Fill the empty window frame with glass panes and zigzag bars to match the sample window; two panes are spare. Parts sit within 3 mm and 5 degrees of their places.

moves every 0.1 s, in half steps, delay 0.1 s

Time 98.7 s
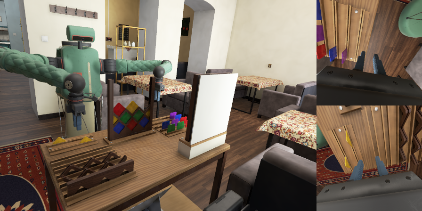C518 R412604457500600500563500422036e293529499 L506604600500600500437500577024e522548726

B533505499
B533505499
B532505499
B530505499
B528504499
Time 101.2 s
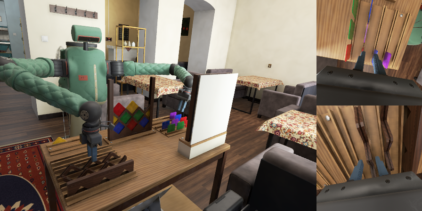C518 R437627431500600500563500422036e321542474 L551613573477596483437499578024e540553708

R497510500 L519548494494500505500
L501546496e505500476
L492532497
L494520498
hold
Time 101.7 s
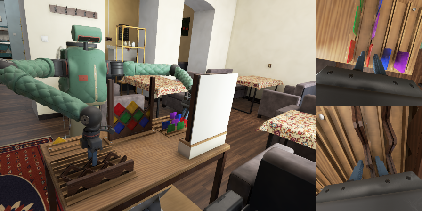C518 R437631431500600500563500422036e321544474 L556626572472593478437500578024e541555707

L497500500
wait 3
L497496500
hold
R498498499
hold
hold
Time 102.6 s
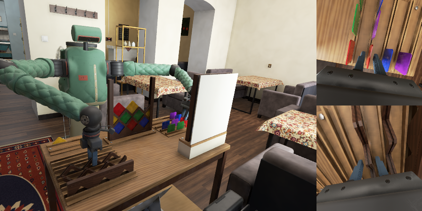C518 R437631431500600500563500422036e321544474 L556627572472593478437500578024e541555706

hold
L497496500500500500476
hold
hold
hold
L497490500
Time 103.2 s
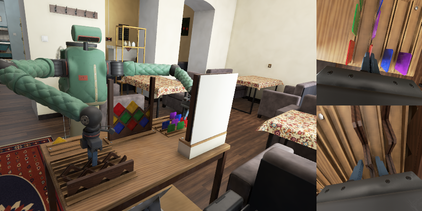C518 R438631431500600500563500422036e321544474 L556627572472593478437500578002e541555706

L497478500
L495462504
L492448507501500498500
L477438511504500495500
L456430512506500492500
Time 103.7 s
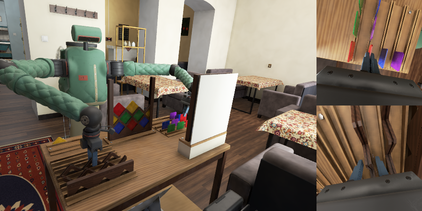C518 R438631431500600500563500422036e321544474 L555619573473594478437500578002e540554708

L432432507508500489500
L416438500512500487500
L405446495513502485500
L400454494512502487500e510476463
L396456493512500487500
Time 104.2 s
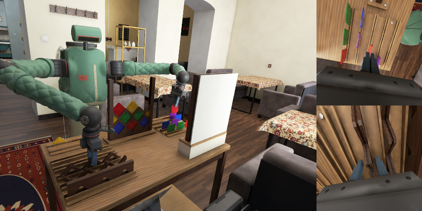C518 R437631431500600500563500422036e321544474 L535604573484598487437500578002e540552708

L398458494512500487500
L398462494512500487500
L394462492512500487500
L397462489513500485500
L397462484513500485500e511452404
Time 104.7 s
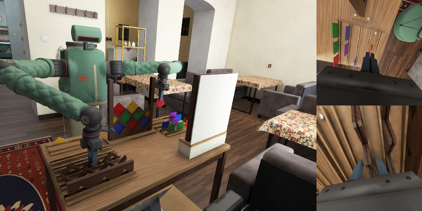C518 R438631431500600500563500422036e322544474 L508594571498600498437500578002e543545696

L398462477513500485500
L402462468513500485500
L410464456515500483500
L418462442515500483500e484438347
L432462427515500483500e472432345
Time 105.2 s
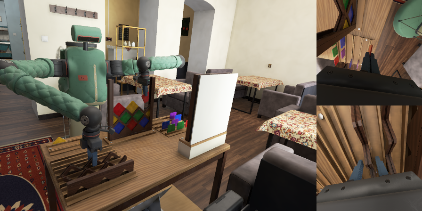C518 R437631431500600500563500422036e322544474 L483585562513599511437500577002e544531667

L451466414512502484500e453412354
L471470404512502484500e437388369
L491470397511500485500e423382379
L508480404509500487500e435426395
L524494416507500488500e456478408
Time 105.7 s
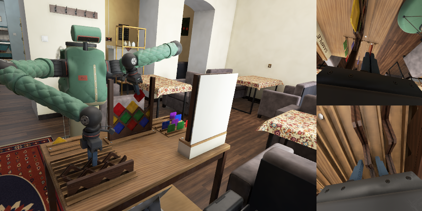C518 R437631431500600500563500422036e322544474 L475577538526594523437499578002e530504632

R500496503 L533514442504500491500
L533536479504500495500
L528542506
L519536514
L511524513
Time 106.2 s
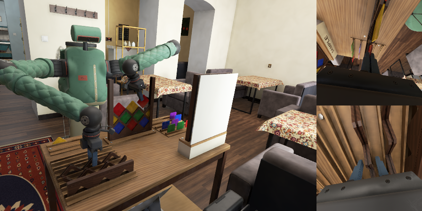C518 R438631431500600500563500422036e322543474 L482584528532591526437499577002e525503621

L507514508
L502506504
hold
hold
hold
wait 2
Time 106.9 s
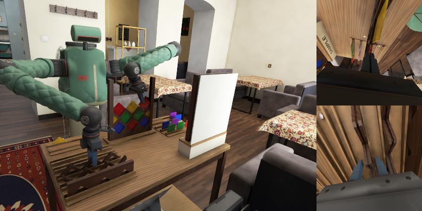C518 R437631431500600500563500422036e321543474 L483588530532591526437499578002e527506622

R499496502
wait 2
L498502503
L499508504
L501510506
L500510503
L499508502
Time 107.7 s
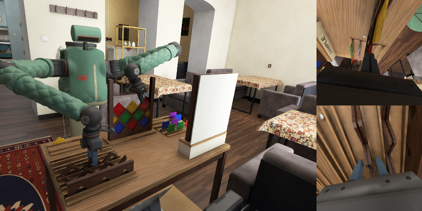C518 R438631431500600500563500422036e322543474 L484589530532591526437499578002e527506622

L499506502
hold
hold
R499498502
hold
R499498502500500500464 L497500500500500500522
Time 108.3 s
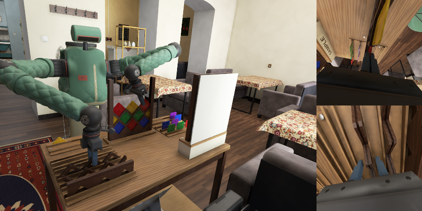C518 R438631431500600500563500422036e322543474 L484591530532591526437500578002e528507622

hold
hold
hold
R497494500 L498494503
R497484500 L498482503
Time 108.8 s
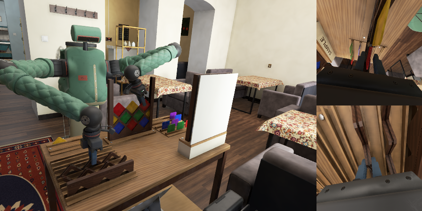C518 R438631431500600500563500422015e322543474 L484591530531591526437499578024e528507622

R498472503 L498468503
R500456507 L495450506497500500500e492482501
R500442510e515482503 L489440515496500502500
R506428522e515470506 L475448544494500508500
R511418535 L463472574491500513500
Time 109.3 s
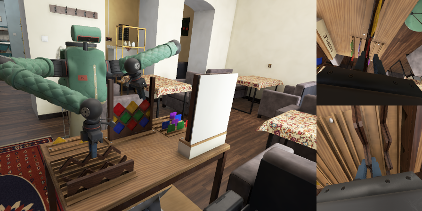C518 R438621432500600500563500422015e321539474 L482581532530592524437500578024e527503626

R518412550 L460498595487500518500
R522410558 L469518599482500521500
R524414562 L494530592479500525500
R524416565503500500500 L521536583480500527500
R524416565 L546542569478500531500e536594643
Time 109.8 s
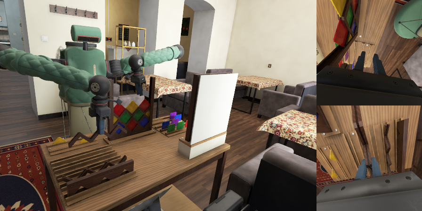C518 R443599446500600500563500422015e321527476 L477584556513599510437501578024e537511652

R523418567 L563542549478500531500e526594641
R523416567 L577540520479500529500e514584612
R522416568 L584542494478500526500e506572579
R525418568 L587542472481500523500e505554548
R525420568 L587540459482500521500
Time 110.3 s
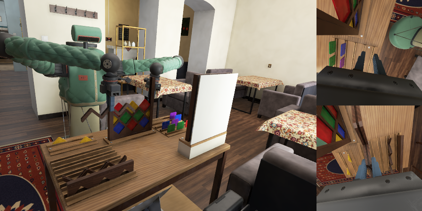C518 R450577464500600500563500422015e323515480 L496596562486599490437500578024e543533686

R525420568501500498500 L583536452483500520500
R525418571 L582538449484498518500
R525420571 L578536448485498517500
R526420573 L579540446484500518500e507518463
R526424573 L575544446483500517500e508518456
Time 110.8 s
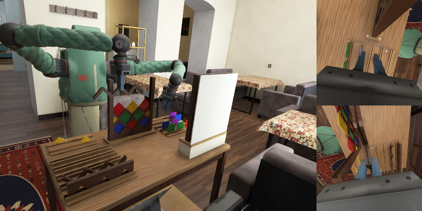C518 R458556483501600501563500422015e330503485 L519607550469592476437499578024e544542689

R526424573 L569550447484498515500
R526428576501500498500 L552554454489500512500
R525428578e544464532 L531558461491500508500
R520438577501500498500 L509554472494500505500
R514450575502500497500 L493548485
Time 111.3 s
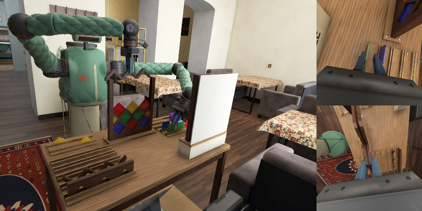C518 R466538503501600501563500422015e337492493 L534622538458584467437500578024e545548681

R510472567 L489534492
R507488555 L489524495
R504508538503500500500 L494510495
R502520521
R498518509501500498500 L497496500
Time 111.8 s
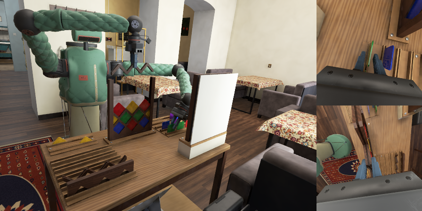C518 R469535517503600502563500422015e341487497 L533630536458584466437500578024e546551677

R498510503
R496502502
hold
hold
hold
hold
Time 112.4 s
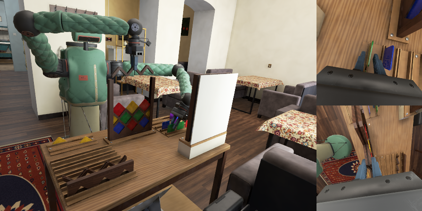C518 R469537518503600503563500422015e342488497 L533630536458584466437500578024e546551677

hold
R496498499
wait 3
R496500502
R496506502498500499500
R496508502
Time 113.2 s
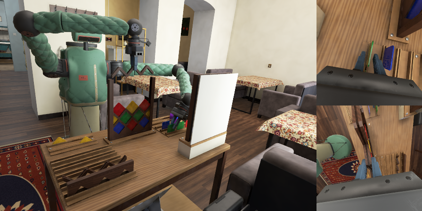C518 R469538518503600503563500422015e341488496 L533630536458584466437500578024e546551677

R494508501
R493508500
R493508500
R496508499499500502500
R497508500496500505500
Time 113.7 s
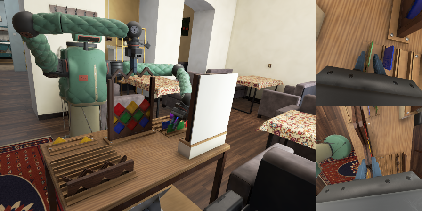C518 R468541518504600502563499422015e341489496 L533630536458584466437500578024e546551677

R497512500496500505500
R499518502498500503500
R497532500
R496548502
R496570502
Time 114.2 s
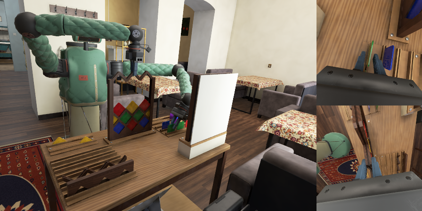C518 R469546518500600500563500422015e343490496 L533630536458584466437500578024e546551677

R497582500
R497588500
R496590502
R496578502498500499500
R496566502
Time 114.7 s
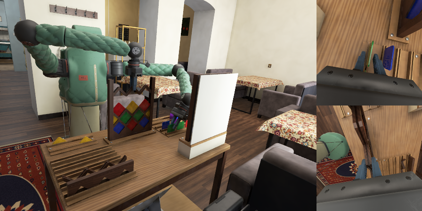C518 R469568518500600500563500422015e345500491 L533630536458584466437500578024e546551677

R497550500
R497538500
R496526502
R496520502
R497514500
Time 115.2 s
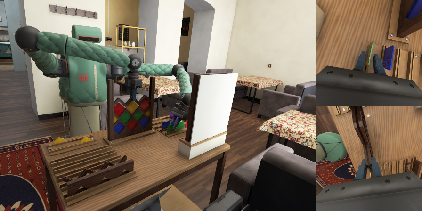C518 R469582518501600499563499422015e346506489 L533630536458584466437500578024e546551677

R497512500
hold
hold
R497498500500500500510
R497498500500500500509
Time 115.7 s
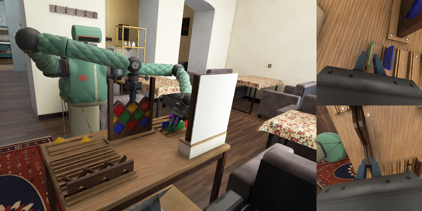C518 R469585518501600499563499422015e347507488 L532630536458584466437500578024e546551677

hold
hold
R496494502
R496482502
R494468501
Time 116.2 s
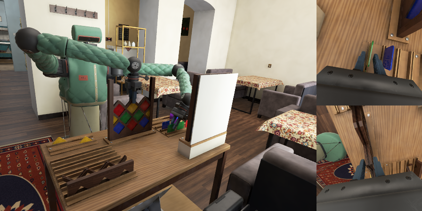C518 R468585518501600499563499422024e347507488 L533630536458584466437500578024e546551677

R482456501498500503500
R459454502493500510500
R425476504488500516500
R398506504483500523500e474468508
R384532502481500526500e477472508
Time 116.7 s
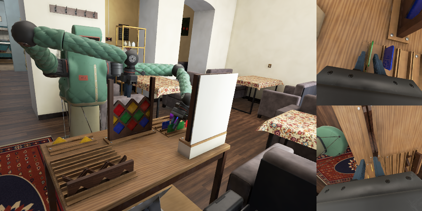C518 R458577518492599493563499422024e342500490 L533630536458584466437500578024e546551677

R386542500479500525500e484480505
R389548495481500526500
R394550489481500526500
R399552475481500526500
R400554461481500526500
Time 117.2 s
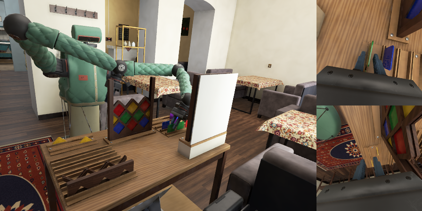C518 R429590517471592476563500423024e334493491 L533630536458584466437500578024e546551677

R406552449481500523500
R414552442482500521500
R416554436482500521500e499516492
R417554434481500523500
R421552435482500521500
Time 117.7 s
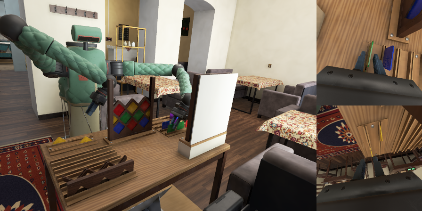C518 R405605502453579461563500422024e329495490 L532630536458584466437500578024e546551677

R421556435483500523500
R423558436483500523500
R425560437483500520500e517534487
R436556448487500515500e517534487
R445556457490500510500e512542484
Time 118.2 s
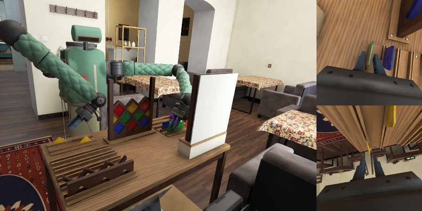C518 R386620485439562451563500422024e328500487 L532630536458584466437500578024e546551677

R459552468494500505500e495560474
R471546479498500503500e481572469
R481538486e486560475
R486526492
R492510497
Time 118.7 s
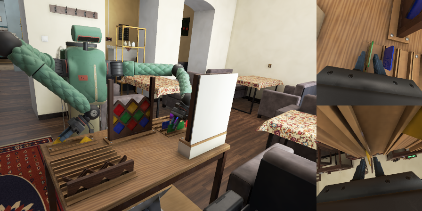C518 R378633478436558449563500422024e324513481 L532630535458584466437500578024e546551677

hold
hold
hold
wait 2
R499498502498500499476
hold
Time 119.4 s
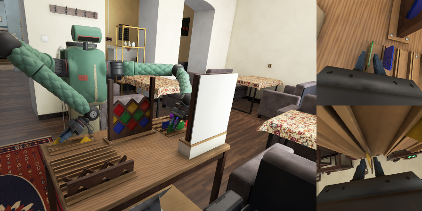C518 R377633477436558449563500422024e324514480 L532630536458584466437500578024e546551677

hold
hold
hold
hold
R497492500
R498480499
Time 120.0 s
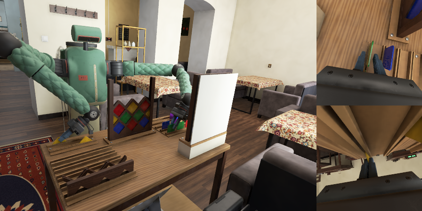C518 R377634477437558448563499422002e324514480 L533630536458584466437500578024e546551677

R500464500
R504452505501500498500
R512440514506500495500
R528432526511500488500e480466510
R543426539514500481500e482466511
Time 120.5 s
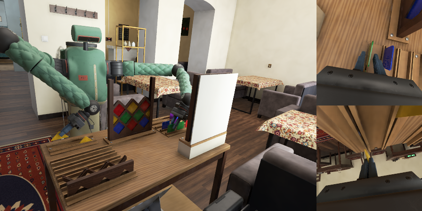C518 R379624479438560449563500422002e320508482 L532630536458584466437500578024e546551677

R555430550518500476500e481476509
R564434555523500472500e484488505
R569438558526500472500e486494502
R569438561524500471500e492496501
R571442562524502471500e496500499
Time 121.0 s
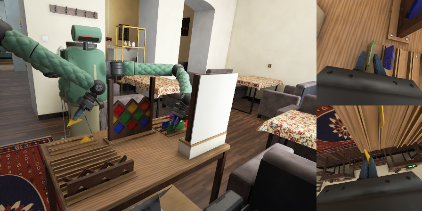C518 R395606492453580462563500423002e313500485 L533630536458584466437500578024e546551677

R573442563525502469500
R575442563525500469500
R575444563524500471500
R577444564524500471500
R580444564524500471500e522514494
